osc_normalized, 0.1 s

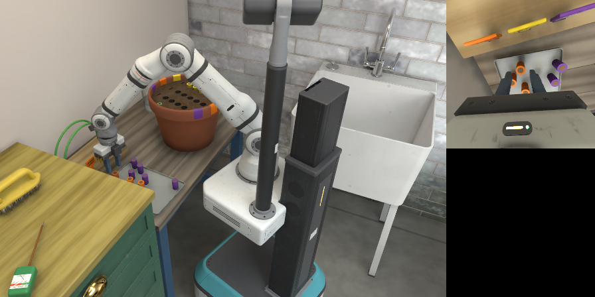R 492 338 79, 1 0 -100, 14 -99 0, 38. Base. Camera -576 920 1046, 52 -60 -61, -75 -67 1

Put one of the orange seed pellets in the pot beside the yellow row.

[-0.003, 0.005, -0.025, 0.000, 0.000, 0.000, 0.30, 0.000, 0.000, 0.000]
